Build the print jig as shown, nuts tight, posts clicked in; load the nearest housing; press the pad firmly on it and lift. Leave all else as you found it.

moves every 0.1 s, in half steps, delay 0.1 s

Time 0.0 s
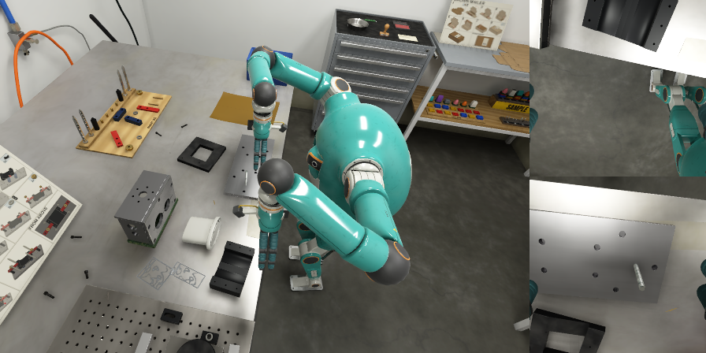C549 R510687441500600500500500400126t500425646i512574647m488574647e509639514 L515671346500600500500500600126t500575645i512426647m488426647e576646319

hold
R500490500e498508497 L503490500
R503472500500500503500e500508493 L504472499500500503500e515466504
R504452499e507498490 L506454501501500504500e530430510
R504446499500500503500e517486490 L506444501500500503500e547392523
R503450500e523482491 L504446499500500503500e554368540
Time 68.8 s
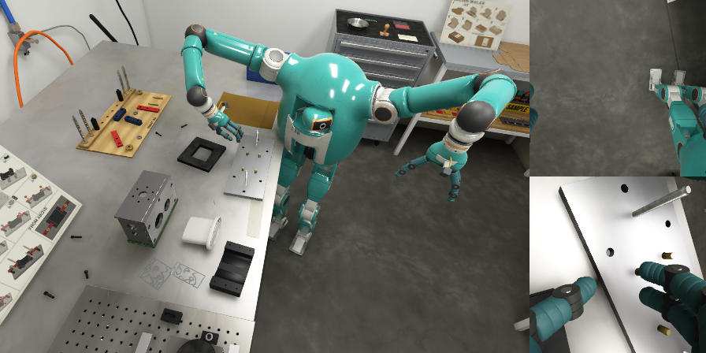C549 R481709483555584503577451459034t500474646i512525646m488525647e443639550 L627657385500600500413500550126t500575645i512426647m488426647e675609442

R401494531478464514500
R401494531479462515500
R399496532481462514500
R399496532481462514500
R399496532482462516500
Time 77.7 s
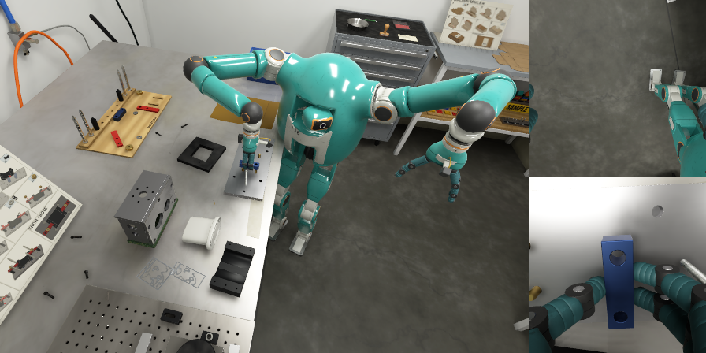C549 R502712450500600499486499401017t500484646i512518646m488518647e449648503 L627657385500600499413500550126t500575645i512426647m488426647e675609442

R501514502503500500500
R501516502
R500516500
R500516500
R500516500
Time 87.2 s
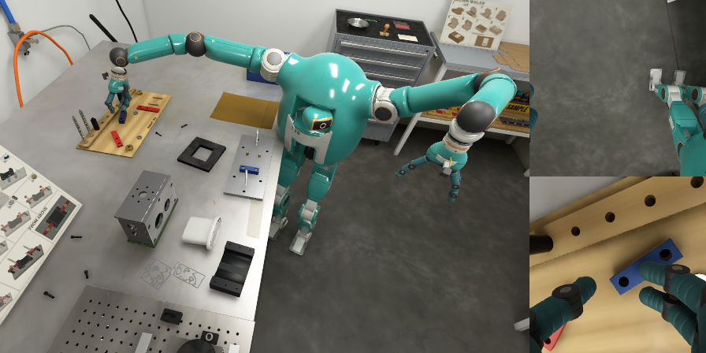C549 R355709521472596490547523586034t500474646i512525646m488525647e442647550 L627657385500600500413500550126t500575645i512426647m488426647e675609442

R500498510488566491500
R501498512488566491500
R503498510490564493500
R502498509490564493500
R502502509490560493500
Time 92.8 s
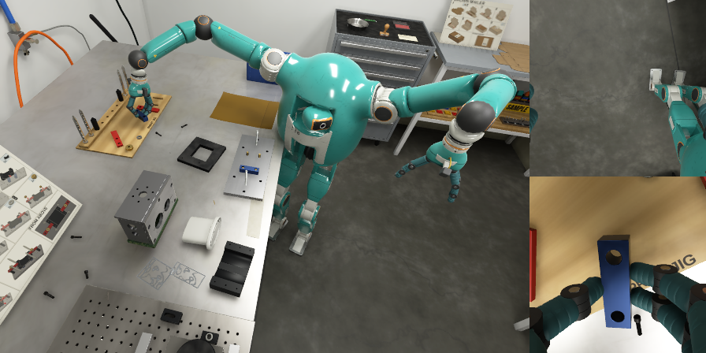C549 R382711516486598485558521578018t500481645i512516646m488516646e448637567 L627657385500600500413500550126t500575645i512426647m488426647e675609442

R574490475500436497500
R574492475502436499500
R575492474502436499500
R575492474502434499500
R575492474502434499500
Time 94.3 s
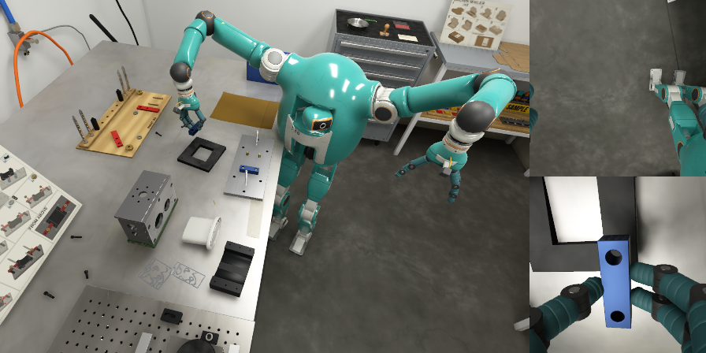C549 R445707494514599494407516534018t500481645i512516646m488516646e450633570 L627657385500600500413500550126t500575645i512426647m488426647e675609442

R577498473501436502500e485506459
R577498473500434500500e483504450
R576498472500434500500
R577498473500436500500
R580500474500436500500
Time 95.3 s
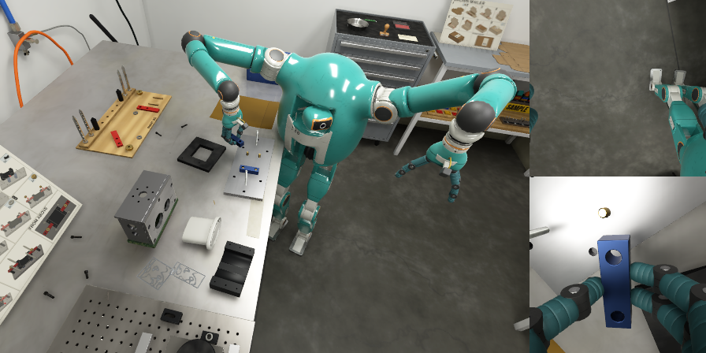C549 R488707478509599510439513422018t500481645i512516646m488516646e442640536 L627657385500600500413500550126t500575645i512426647m488426647e675609442

R578502475500436500500
R571504475499440498500
R547520483499460498500
R524532492500480500500
R509524498
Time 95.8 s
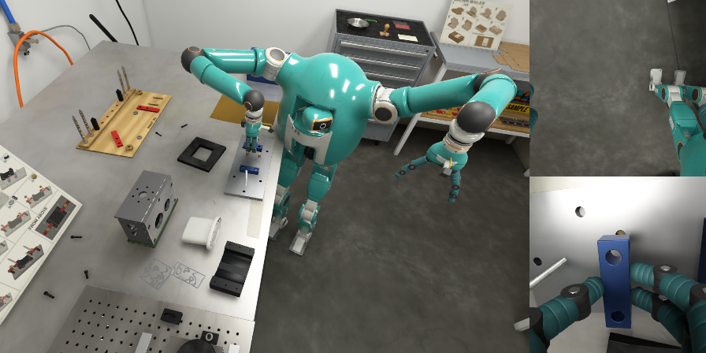C549 R505711472503599512483513402018t500481645i512516646m488516646e445644513 L627657385500600500413500550126t500575645i512426647m488426647e675609442

hold
hold
hold
R500506503496500501500
R500512503494500502500
R500514503496500501500
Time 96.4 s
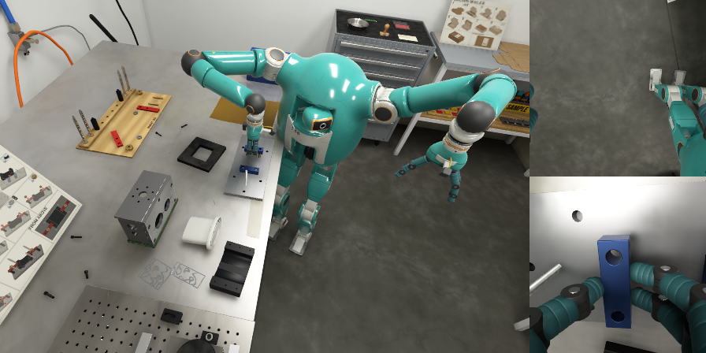C549 R505713472502599511485511402018t500481645i512516646m488516646e446646511 L627657385500600500413500550126t500575645i512426647m488426647e675609442

R500514500498500501500
R500516500
R500516500
R501516502e500502497
R500514500
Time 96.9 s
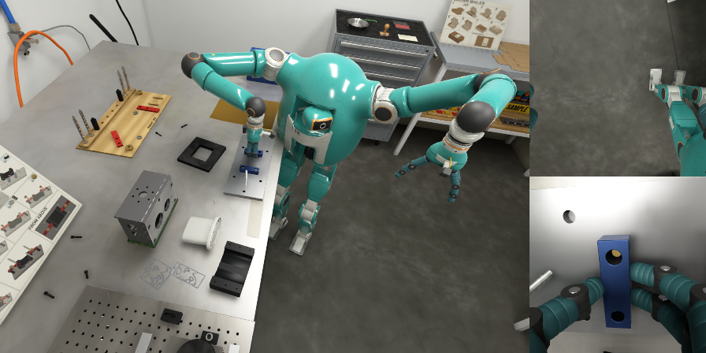C549 R505718473501600509484509402018t500481645i512516646m488516646e445649511 L627657385500600500413500550126t500575645i512426647m488426647e675609442

R500506500
hold
Rt500510497m500488495
hold
R500502500t500508498i500493498m500491497
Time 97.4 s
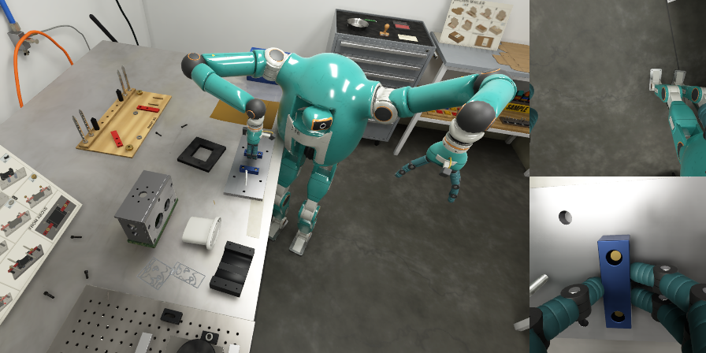C549 R505720473501600509484509402018t500482644i512516646m488516646e446649511 L627657385500600500413500550126t500575645i512426647m488426647e675609442

Rt500503499i500498499m500497499
Rt500499500i500501500m500501500
Rt500498500i500502500m500503500
Rt500497500i500503500m500504500
Ri500503500
Ri500503500m500503500
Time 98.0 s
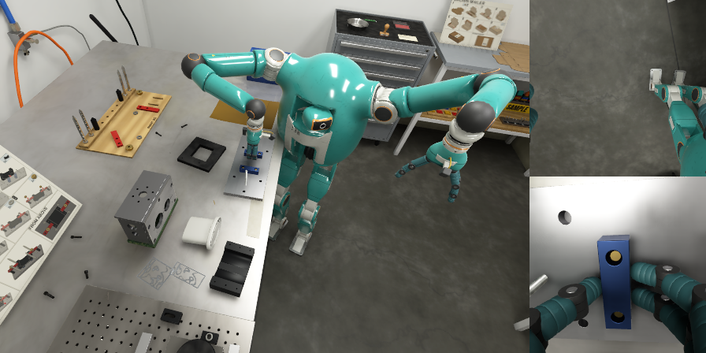C549 R505720473501600509484510402023t500479645i512518646m488519646e446649511 L627657385500600500413500550126t500575645i512426647m488426647e675609442

Ri500503500m500503500
R500496500t500499500
R500480500
R500460500
R500444500t500499500
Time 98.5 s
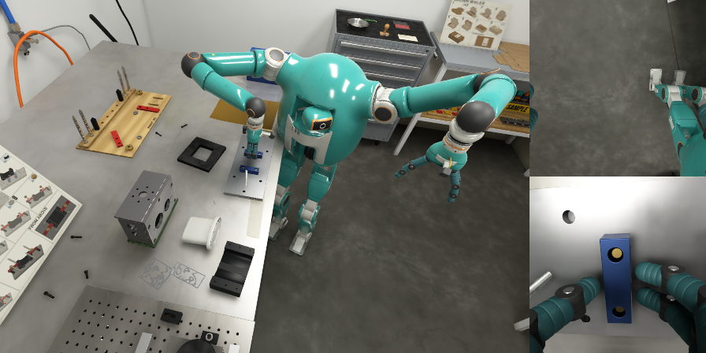C549 R505717473501600509484509402028t500477645i512522646m488523647e445648511 L627657385500600500413500550126t500575645i512426647m488426647e675609442

R500432500i500501500
R500428500
R500430500
R500438500e506462508
R500450500
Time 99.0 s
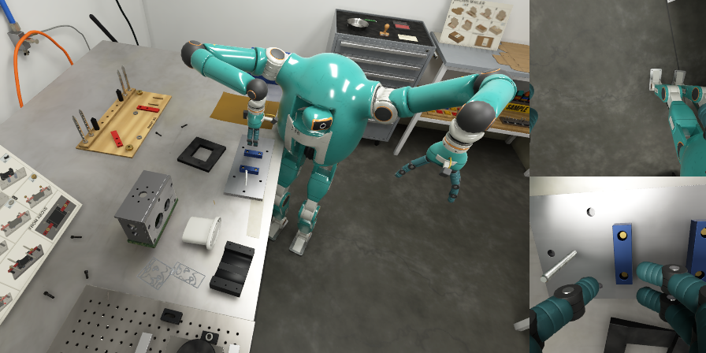C549 R505699473501600509484509402030t500476645i512523646m488523647e446639513 L627657385500600500413500550126t500575645i512426647m488426647e675609442

R500474500
R500492500
hold
hold
B501500501
B509503506
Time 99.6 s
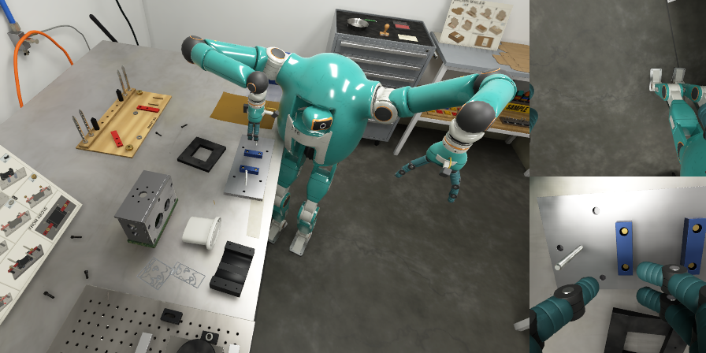C549 R505694473501600509484509402030t500476645i512523646m488523647e447635514 L627657385500600500413500550126t500575645i512426647m488426647e675609442

B522508516
B536513526
B546517533
B549518535
B545517533
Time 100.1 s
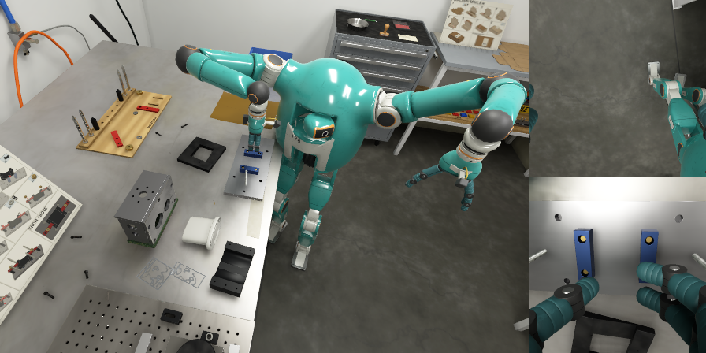C549 R506694453501600509491509401030t500476645i512523646m488523647e445635490 L633657375500600499410500544126t500575645i512426647m488426647e678609434

B535513526
B521507516
hold
hold
hold
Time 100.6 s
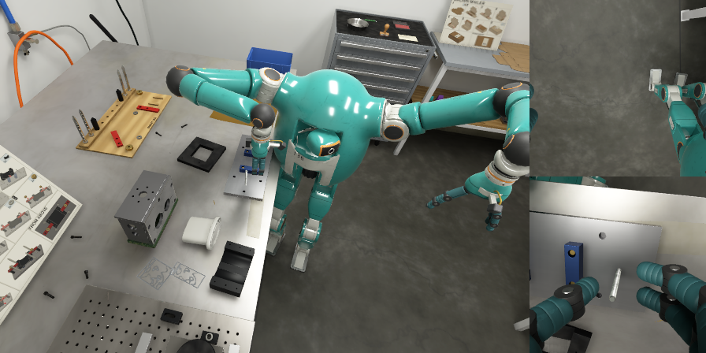C549 R509694430500600510500510400030t500476645i512523646m488523647e445635462 L642658361500600500407500536126t500575645i512426647m488426647e681609426

hold
hold
hold
hold
hold
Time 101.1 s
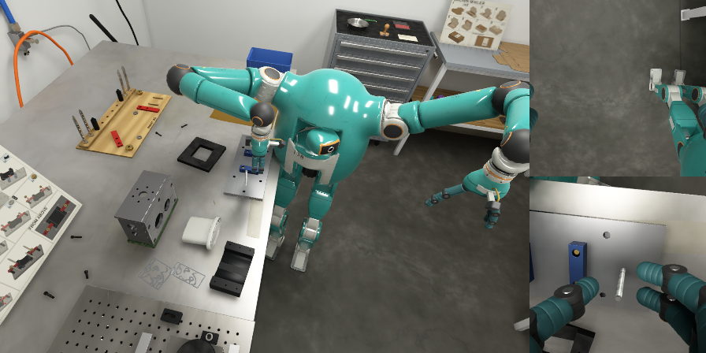C549 R509694431500600510499510400030t500476645i512523646m488523647e445635463 L642657363500600500407500536126t500575645i512426647m488426647e681609426

hold
hold
Rt500497501i500502501m500502501
Rt500481503i500519503m500519503
Rt500453499i500542500m500548499
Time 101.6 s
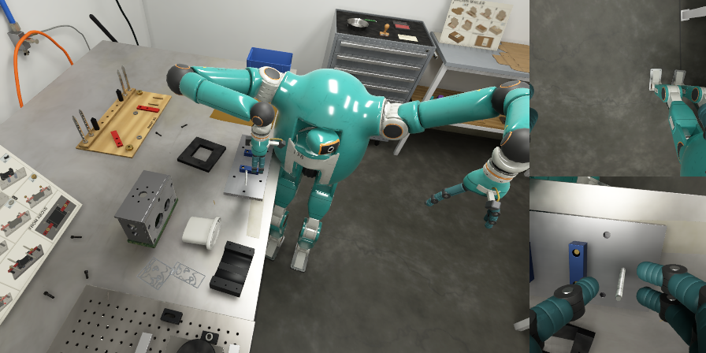C549 R509694431500600509499509400030t500476645i512523646m488523647e445635463 L642657363500600500407500536126t500575645i512426647m488426647e681609426

Rt500435486i500558492m500561490
Rt500444479i500556483m500559479
Rt500466482i500539483m500538481
Rt500484489i500523486m500520487
hold
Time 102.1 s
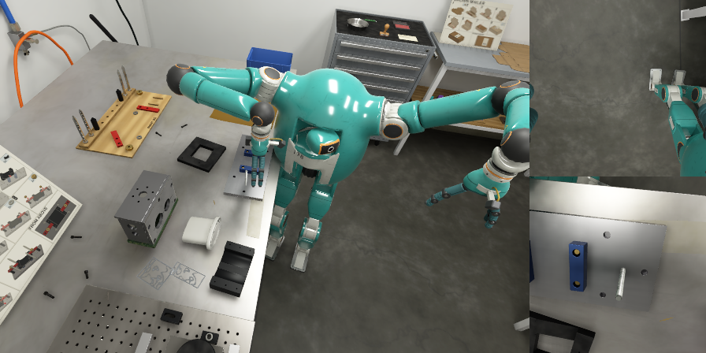C549 R509694431500600509499509400126t500407633i512592636m488595634e445635463 L642657363500600500407500536126t500575645i512426647m488426647e681609426

Rt500495495
hold
R498500491t500505504i500495503m500494504
R495504469498502501500t500505504
R490508446498506501500t500505504i500495503m500494503
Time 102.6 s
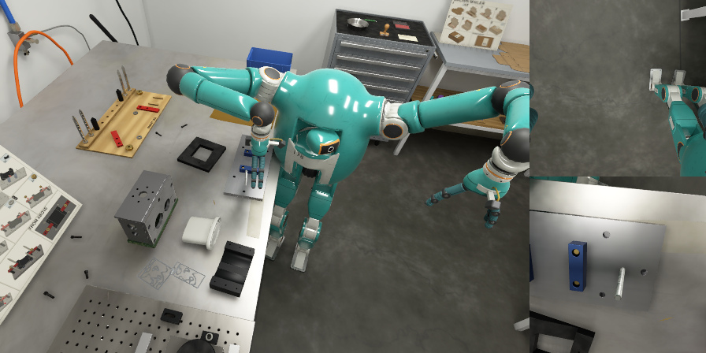C549 R509694431500600509499509400126t500399627i512601630m488601630e445635463 L642657363500600500407500536126t500575645i512426647m488426647e681609426

R485510422497508500500t500505505i500495503m500495503
R482512409497508500500t500503502i500499501m500499501
R482512404496508501500t500511507i500492505m500493505e523510461
R482512401496508501500t500503502i500500499m500499500e525508459
R482512401494508502500t500508505i500496503m500495503e528510457
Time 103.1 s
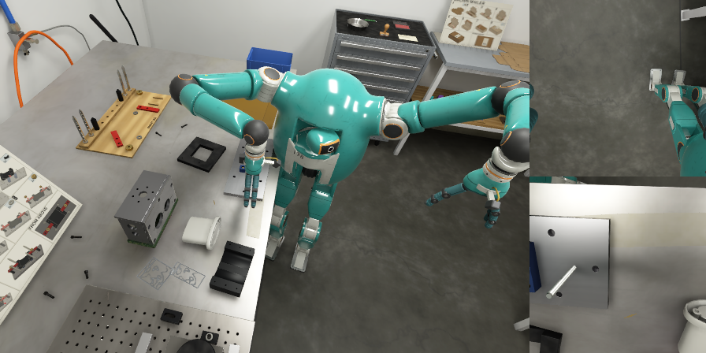C549 R504697410500600508493508401126t500408634i512594634m488593634e449639454 L642657363500600500407500536126t500575645i512426647m488426647e681609426

R482514401494510502500t500496498i500501499m500501499
R482510401494510502500
R482512401496508501500
R483512403496508501500
R483512403493508500500
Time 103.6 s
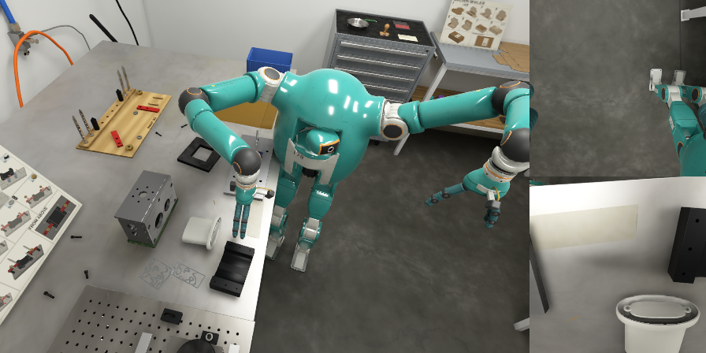C549 R499700383500600505484505401126t500408634i512592635m488591635e458643442 L642657363500600499407500536126t500575645i512426647m488426647e681609426

R482510401493508500500
R482510404496508501500
R485512412496508501500
R486512421494508502500
R490522443
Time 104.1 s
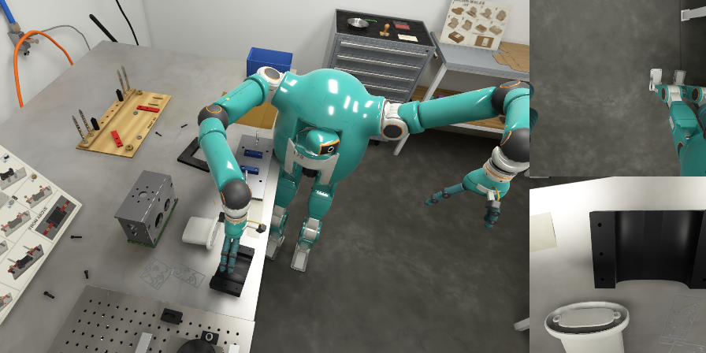C549 R494703357500600502476502403126t500407634i512592635m488592635e475647428 L642657363500600499407501536126t500575645i512426647m488426647e681609426

R495534466496502501500
R497530485
hold
hold
hold
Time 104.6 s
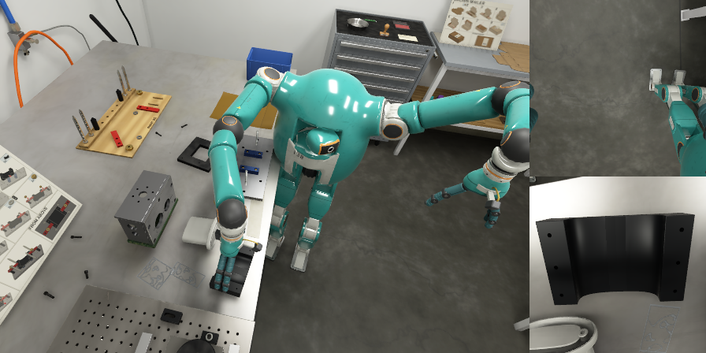C549 R492709349499600500474500403126t500407634i512592635m488592635e485651423 L642657363500600500407500536126t500575645i512426647m488426647e681609426

hold
hold
R502516499500502500500
R504530499
R503534500
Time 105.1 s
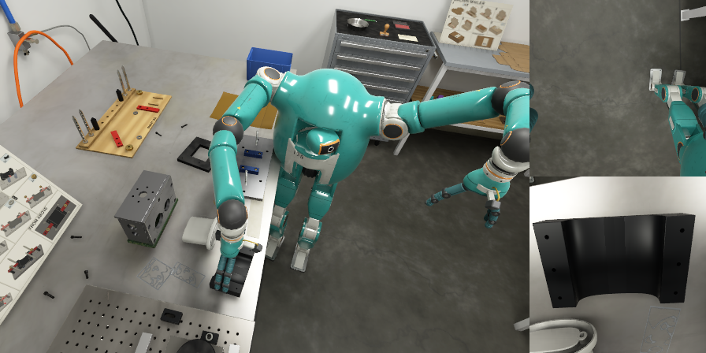C549 R492711348499600499473499404126t500407634i512592635m488592635e485652423 L642657363500600500407500536126t500575645i512426647m488426647e681609426

R500530500
R500530500
R500532500
R502530499
R502526499
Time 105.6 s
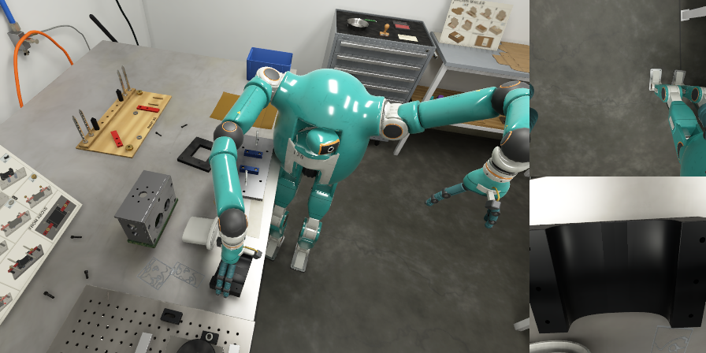C549 R492720349499600499473499404126t500407634i512592635m488592635e485656423 L642657363500600500407500536126t500575645i512426647m488426647e681609426

R500516500
hold
hold
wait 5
R501500502
hold
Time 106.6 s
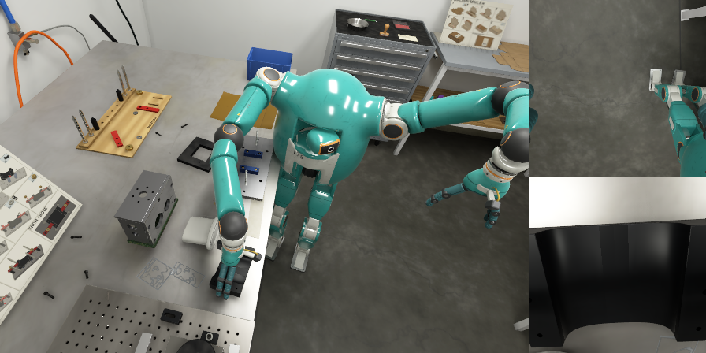C549 R492723348499600499473499404126t500407634i512592635m488592635e485658423 L642657363500600500407500536126t500575645i512426647m488426647e681609426

hold
hold
R500500500t500507505i500495503m500494504
hold
Rt500507505i500495504m500494504
Rt500506504i500496503m500495503
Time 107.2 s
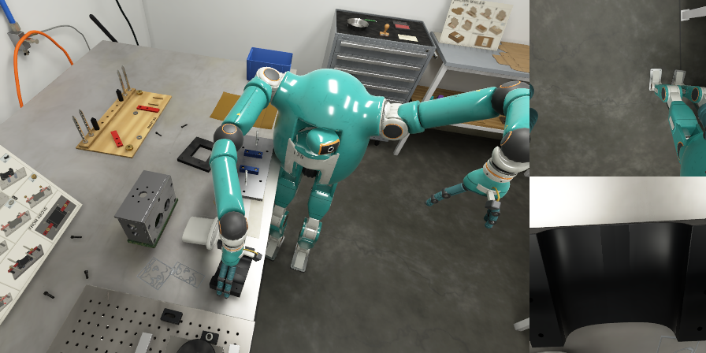C549 R492723349499600499473499404126t500413638i512588637m488587638e485658423 L642657363500600500407500536126t500575645i512426647m488426647e681609426

Rt500505503i500496503m500496503
Rt500501500i500495503m500496503
Ri500496503m500501499
Rt500499500i500499501m500501499
Rt500508504i500496502m500493503
Rt500519508i500489505m500486507
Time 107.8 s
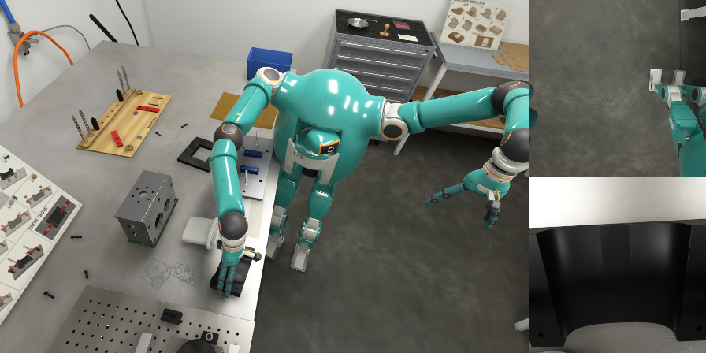C549 R492723349499600499473499404126t500414639i512584641m488585640e485658423 L642657363500600500407500536126t500575645i512426647m488426647e681609426

Rt500526509i500483506m500480508
Ri500483506
Rt500524508i500482506m500480507
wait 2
R500492500i500484506m500481507
R500480500
R499462498500502500500
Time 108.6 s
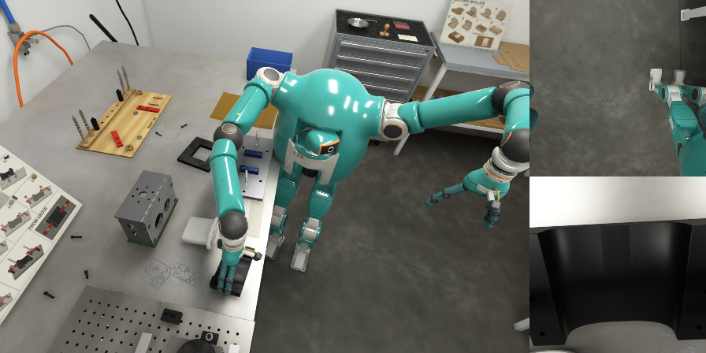C549 R492722349499600500473499404126t500418641i512582641m488582642e485658423 L642657363500600500407500536126t500575645i512426647m488426647e681609426

R500448500
R500432500
R500424500
R500428500
R501444502
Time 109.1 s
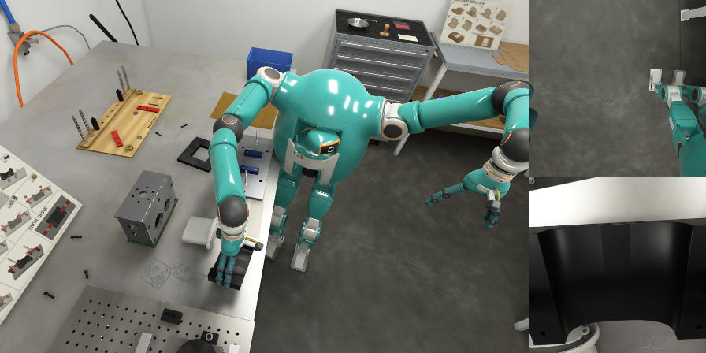C549 R492706349499600499472499404126t500418641i512582641m488582641e485650423 L642657363500600500407500536126t500575645i512426647m488426647e681609426

R501468502
hold
hold
hold
hold
B496499498
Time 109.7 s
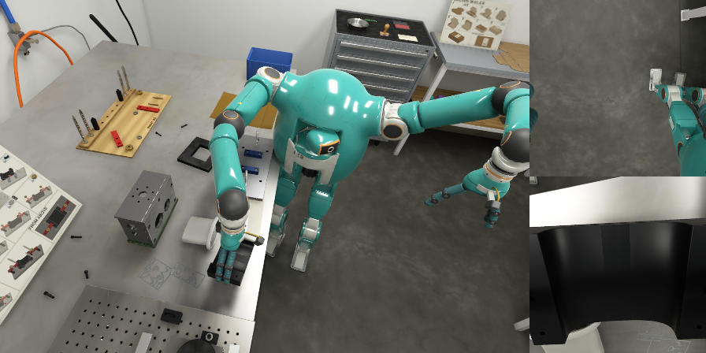C549 R492700349499600500472499404126t500418641i512582641m488582641e486646423 L642657363500600500407500536126t500575645i512426647m488426647e681609426

B486496493
B472492486
B459488479
B450485474
B445484471
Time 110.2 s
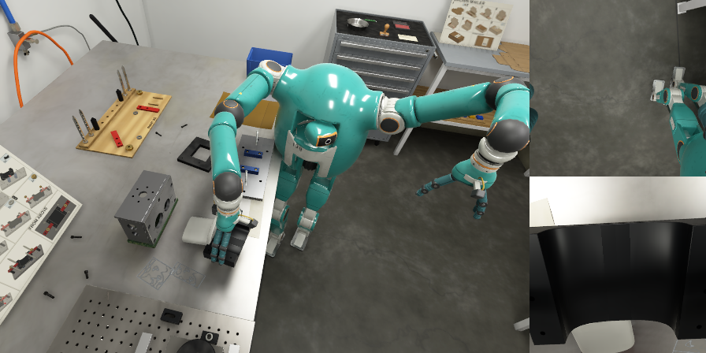C549 R487701367499600500468500405126t500418641i512582641m488582641e485646438 L637657373500600500409500541126t500575645i512426647m488426647e680609433

B445485471
B450486474
B458488478
B471492485
B485496492
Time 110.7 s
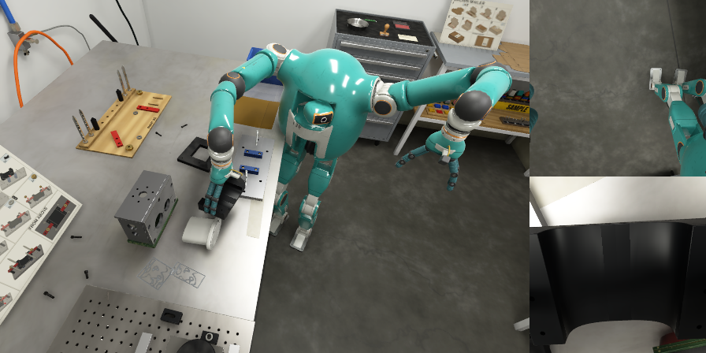C549 R479700404499600499459499409126t500418641i512582641m488582641e483646476 L629657397500600499413501550126t500575645i512426647m488426647e677609452

hold
hold
hold
hold
hold
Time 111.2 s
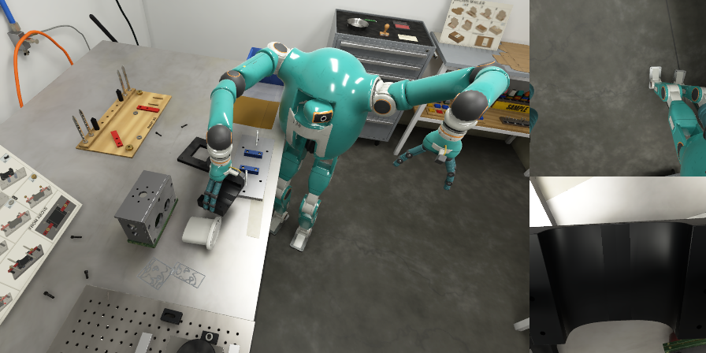C549 R479701406499600500458500409126t500418641i512582641m488582641e484647481 L629657397500600500414500550126t500575645i512426647m488426647e677609454

hold
hold
Rt500524508i500483507m500482507
hold
hold
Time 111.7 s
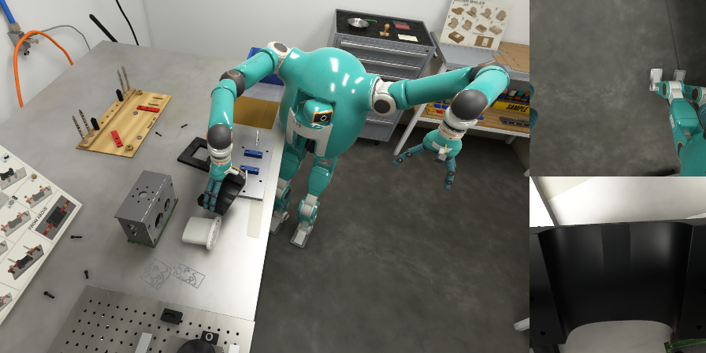C549 R479701406499600500458499409126t500419641i512582641m488582641e484646481 L629657397500600500414500550126t500575645i512426647m488426647e677609454

R503486508
R509466518500498500500
R516456538500494500500
R526458563500490500500
R533464582500488500500
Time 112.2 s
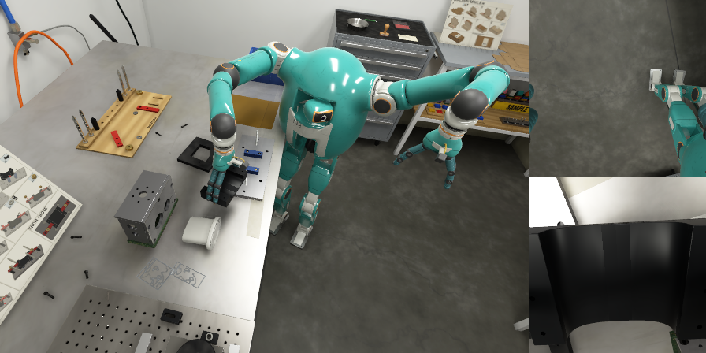C549 R482694412499600499461499408126t500419641i512582641m488582641e478643485 L629657397500600500414500550126t500575645i512426647m488426647e677609454

R538470592501488502500
R541478596503486500500
R542488598502486499500
R543496600502486499500
R542506598503486500500
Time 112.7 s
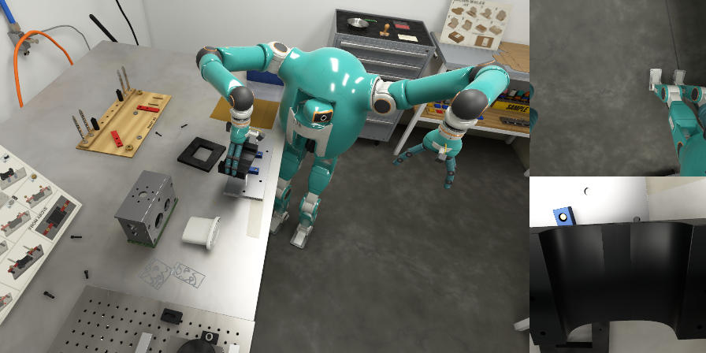C549 R493689438498600499472498404126t500419641i512582641m488582641e461638502 L629657397500600500414500550126t500575645i512426647m488426647e677609454

R543516595503486500500
R540530588503486500500e476506538
R531540572502488499500e481508529
R519548543e487518517
R509554518e492526503
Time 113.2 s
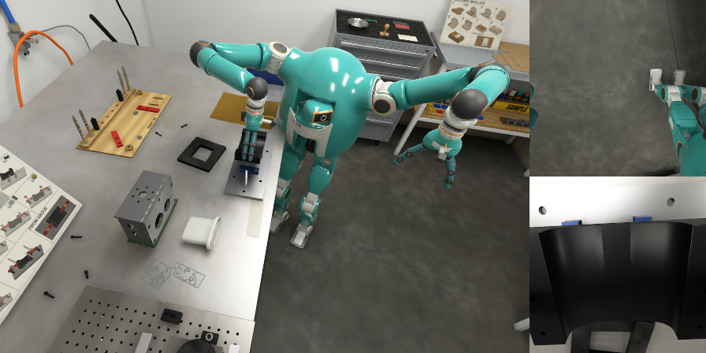C549 R503696460497600499484498401126t500419641i512582641m488582641e454639514 L629657398500600500414500550126t500575645i512426647m488426647e677609454

R504550505e498524497
R501540502e499522496
R502516499e500508497
hold
R500498500
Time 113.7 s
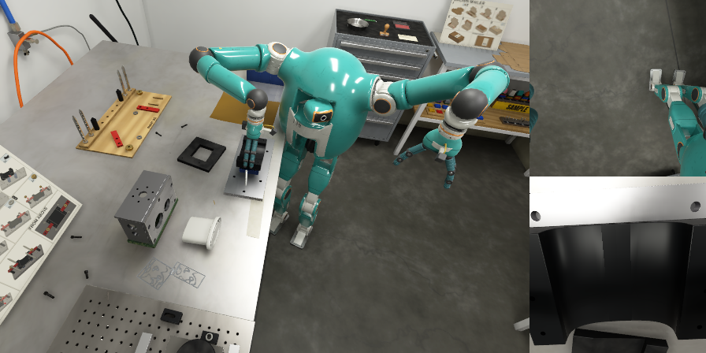C549 R504707462498600500484499401126t500419641i512582641m488582641e453644514 L629657398500600500414500550126t500575645i512426647m488426647e678609454

hold
hold
R500506500
R500512500502498499500
R500516500
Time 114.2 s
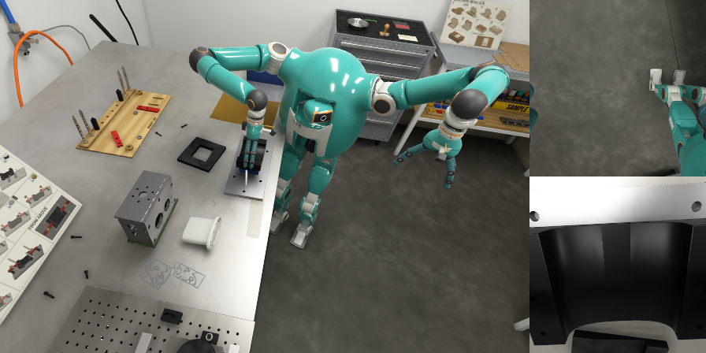C549 R504708462498600500484499401126t500419641i512582641m488582641e453645514 L629657398500600500414500550126t500575645i512426647m488426647e678609454

R500516500
R501516502
R501514502
R500514500
R500514500
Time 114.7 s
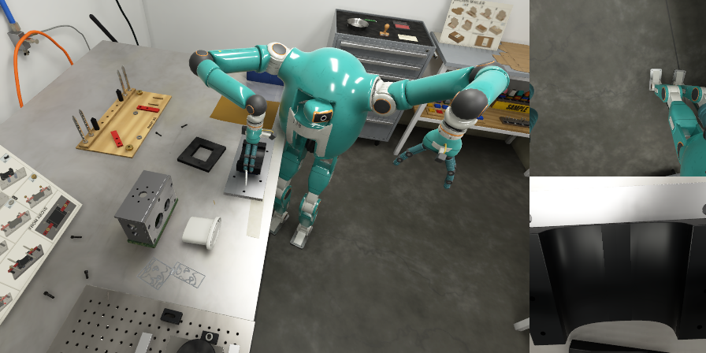C549 R504712462498600500485500401126t500419641i512582641m488582641e452648514 L629657398500600500414500550126t500575645i512426647m488426647e678609454

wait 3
R500500500t500517507i500486506m500486506
Rt500506502i500495502m500495502
R500500500t500499500i500501500m500501500
Rt500498499i500502499m500502499
Rt500497498i500503498m500503498
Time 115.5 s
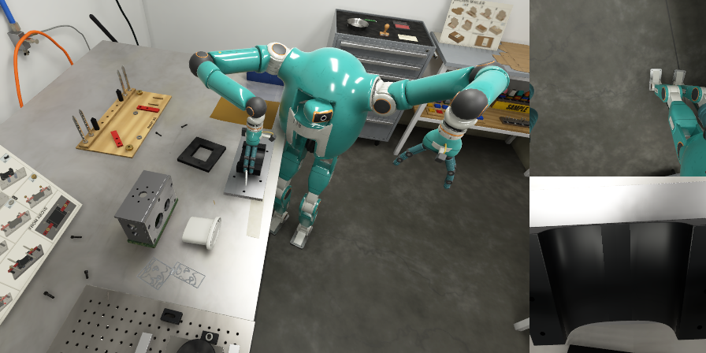C549 R504714462498600500485500401126t500416640i512585640m488585640e452649514 L629657398500600500414500550126t500575645i512426647m488426647e678609454

Rt500497497i500504497m500504497
Rt500493494i500506495m500506495
Rt500494496i500503497m500504497
Rt500496498i500502499
hold
R500498500
R500484500
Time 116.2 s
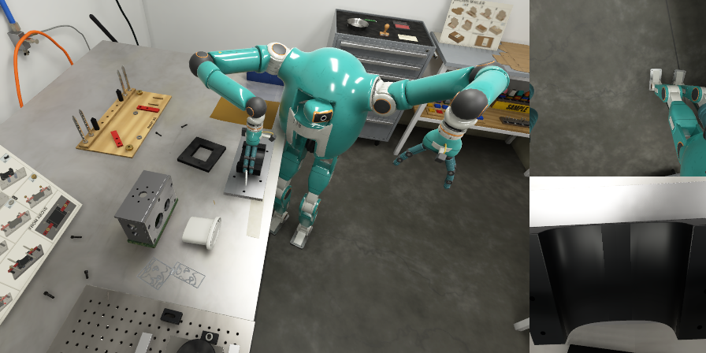C549 R504714462498600500485500401126t500409635i512590636m488590636e452649514 L629657398500600500414500550126t500575645i512426647m488426647e677609454

R500466500
R500452500
R500446500
R500450500
R500460500
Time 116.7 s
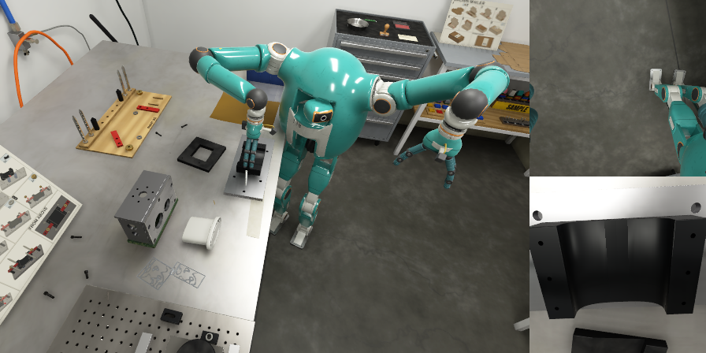C549 R504704462498600500485500401126t500409635i512590637m488590636e453644514 L629657398500600500414500550126t500575645i512426647m488426647e678609454

R500478500
hold
R500500500
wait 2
Rt500502502i500498502m500498502
Rt500507505i500493505m500493505
Rt500513508i500487508m500487508
